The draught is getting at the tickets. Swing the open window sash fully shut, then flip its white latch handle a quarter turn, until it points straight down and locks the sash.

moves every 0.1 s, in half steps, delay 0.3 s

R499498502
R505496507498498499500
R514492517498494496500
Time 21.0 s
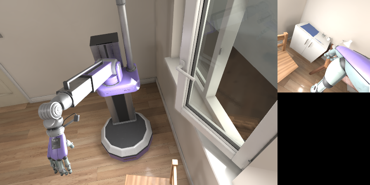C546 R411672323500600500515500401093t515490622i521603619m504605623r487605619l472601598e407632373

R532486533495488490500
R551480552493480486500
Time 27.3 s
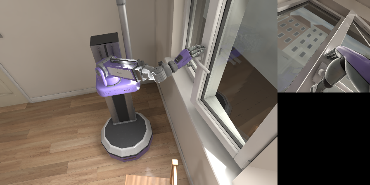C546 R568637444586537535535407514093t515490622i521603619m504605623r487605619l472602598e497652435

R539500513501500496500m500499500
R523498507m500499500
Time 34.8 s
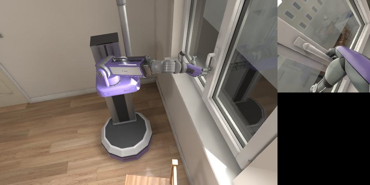C546 R583659455566514574568531434093t515490622i522602619m504605623r487608618l472602598e509654450

Rr499459508
hold
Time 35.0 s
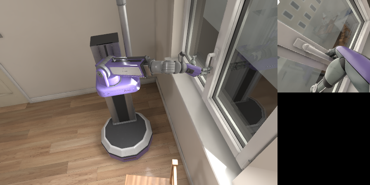C546 R583659455566510575568535436093t515490622i522604619m504605623r488611617l472602598e508654450

Rr501468504
R495494515
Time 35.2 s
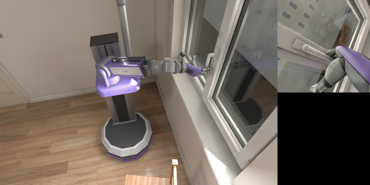C546 R583659455566511574568534435093t515490622i522604619m504605623r488609618l472602598e508654450

Rr501469504
R497494513r502470504
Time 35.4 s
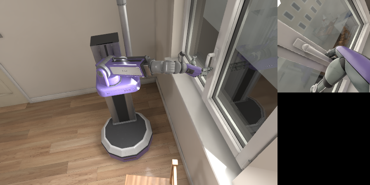C546 R583659454567513574568531433093t515490622i522604619m504605623r486604620l472602598e508655449

R503496505r502471504
R508496491
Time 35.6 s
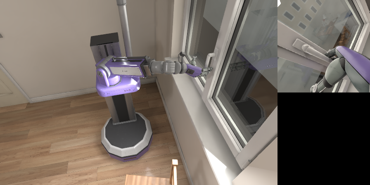C546 R583659454566512574568531434093t515490622i522604619m504605623r486603620l472602598e508655449

R509496468r502474503
R500496448r502481502
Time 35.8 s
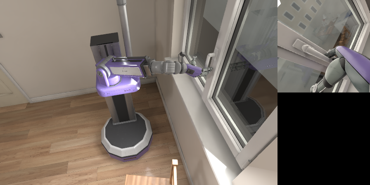C546 R583659454566512574568531434093t515490622i522604619m504605623r486603620l472602598e508655449

R477498435r502490501
R454498434r501502500
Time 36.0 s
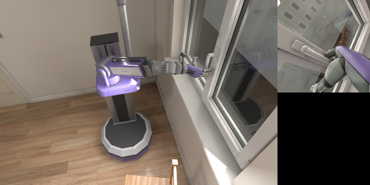C546 R584659452566512574568532434093t515490622i522604619m504605623r486595622l472602598e510655447

R439500442r499521497
R434500448r499525496
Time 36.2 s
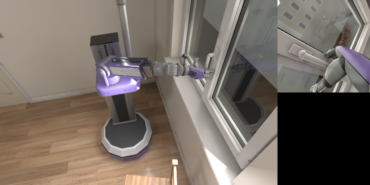C546 R585659448566511575569532435093t515490622i522604619m504605623r488581624l472602598e511655442

R433498452r499520496
R431498451
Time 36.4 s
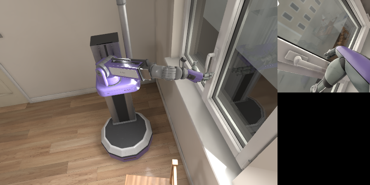C546 R580659441566511575568533435093t515490622i522604619m504605623r489579624l472602598e508655437

R433498455
R437498459
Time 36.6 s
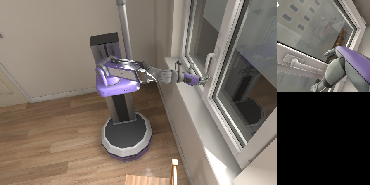C546 R576659437566511575568533435093t515490622i522604619m504605623r488591623l472602598e502655433

R454498471
R470498482
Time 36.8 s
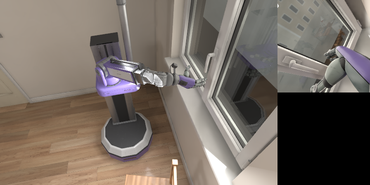C546 R567659431566511574568533435093t515490622i522604619m504605623r488605620l472602598e497655429

R485498493
hold
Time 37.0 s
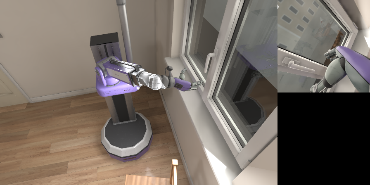C546 R561659426566511574568533435093t515490622i522604619m504605623r488605620l472602598e491655426

R497498500
hold
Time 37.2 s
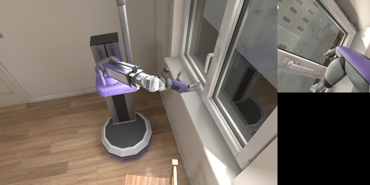C546 R558659424566511574568533435093t515490622i522604619m504605623r488605620l472602598e489655424

hold
hold
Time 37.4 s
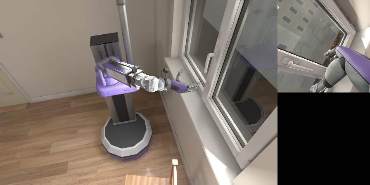C546 R557659424566511575568533435093t515490622i522604619m504605623r488605620l472602598e488655424

hold
hold
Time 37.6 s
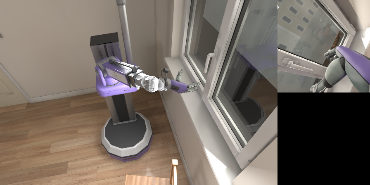C546 R557659424566511575568533435093t515490622i522604619m504605623r488605620l472602598e488655424

hold
hold
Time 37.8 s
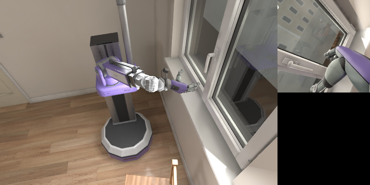C546 R557659424566511575568533435093t515490622i522604619m504605623r488605620l472602598e488655424

hold
hold
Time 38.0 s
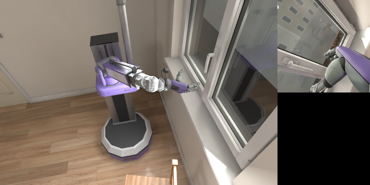C546 R557659424566511575568533435093t515490622i522604619m504605623r488605620l472602598e488655424

done
